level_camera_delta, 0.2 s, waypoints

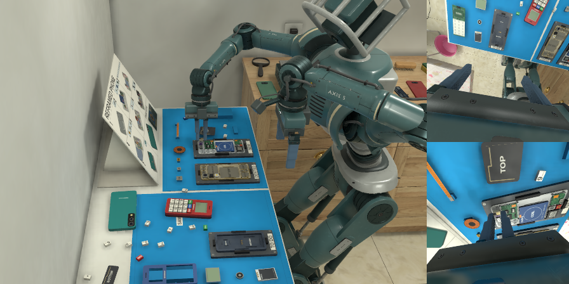R -13 991 1454, 2 97 -25, 100 0 8, 14. L 197 712 1001, 0 100 0, -8 0 100, 110. Base. Camera 1032, 2 57 82, 100 -3 0

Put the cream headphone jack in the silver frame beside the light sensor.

R500502500500500500499 L500500500 B500500500
